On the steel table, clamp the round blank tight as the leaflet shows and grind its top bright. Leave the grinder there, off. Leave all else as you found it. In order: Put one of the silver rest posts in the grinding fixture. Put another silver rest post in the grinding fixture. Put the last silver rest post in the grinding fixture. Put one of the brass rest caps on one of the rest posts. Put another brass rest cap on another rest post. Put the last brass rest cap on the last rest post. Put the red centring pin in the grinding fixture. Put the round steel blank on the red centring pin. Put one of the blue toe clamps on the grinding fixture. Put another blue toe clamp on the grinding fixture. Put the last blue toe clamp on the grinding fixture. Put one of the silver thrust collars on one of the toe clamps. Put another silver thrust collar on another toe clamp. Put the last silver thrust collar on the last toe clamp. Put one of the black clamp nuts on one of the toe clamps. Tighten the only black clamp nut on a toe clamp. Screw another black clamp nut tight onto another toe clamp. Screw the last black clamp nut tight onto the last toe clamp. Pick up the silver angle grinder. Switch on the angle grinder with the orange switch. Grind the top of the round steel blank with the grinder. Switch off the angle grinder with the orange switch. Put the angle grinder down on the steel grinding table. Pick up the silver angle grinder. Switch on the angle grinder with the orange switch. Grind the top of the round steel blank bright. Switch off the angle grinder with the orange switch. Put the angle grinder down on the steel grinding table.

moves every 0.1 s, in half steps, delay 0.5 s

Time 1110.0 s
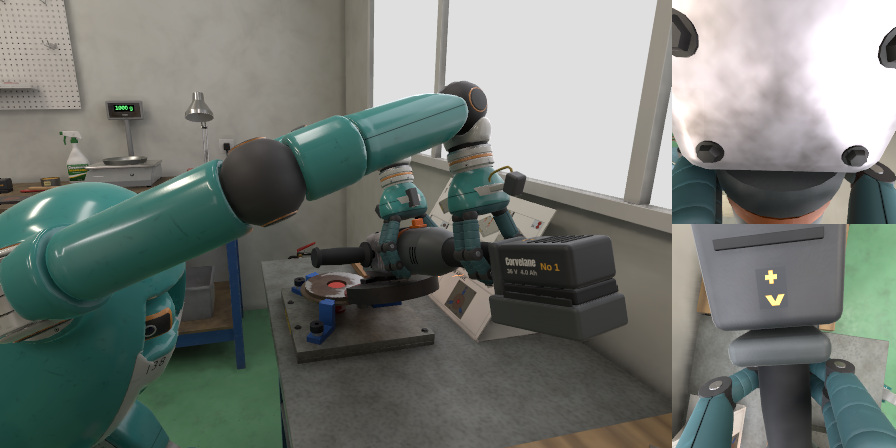C515 R552555386519595474410506457000t500488643i512504644m488503644e478517364 L534565426521591466589496544050t500534644i512467645m488466647e479519507

R481480524 L485506528e492502530
R487482521 L492508527e494502522
Le498506513
hold
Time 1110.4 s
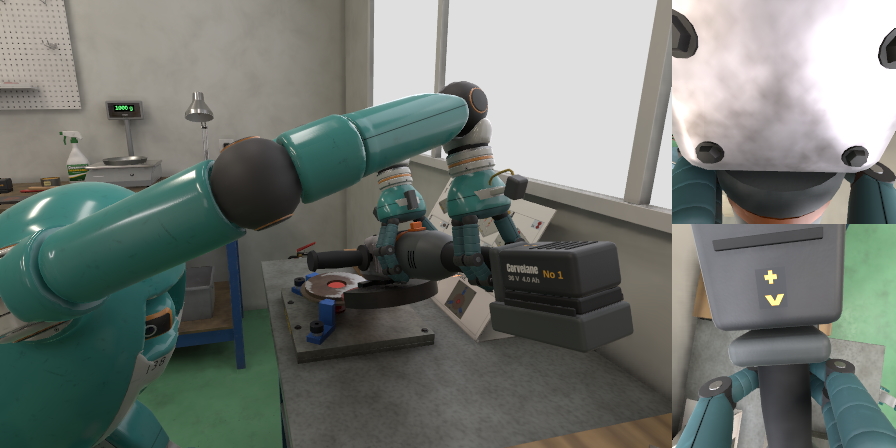C515 R550555383519595474410506457000t500488643i512504644m488503644e478516359 L532565423521591465589496544050t500534644i512467645m488466647e479518506

hold
hold
R496482504
hold
